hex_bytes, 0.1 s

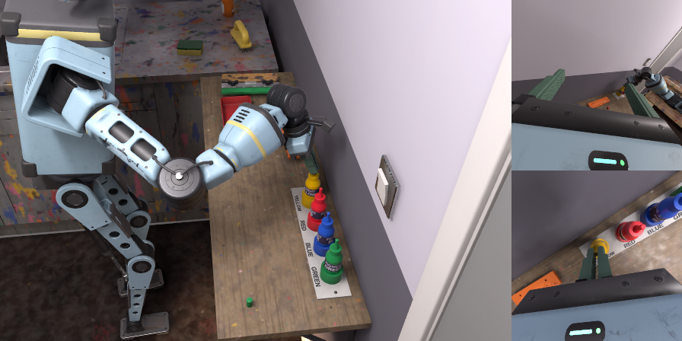R 148 862 954, 36 93 -8, -22 0 -98, 6. L -76 588 1532, 83 11 -55, -53 -14 -83, 110. Base. Camera 1898, 0 68 74, 100 0 0

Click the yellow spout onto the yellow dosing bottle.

81F8027A080C838803FFF800800800800800800000800800800
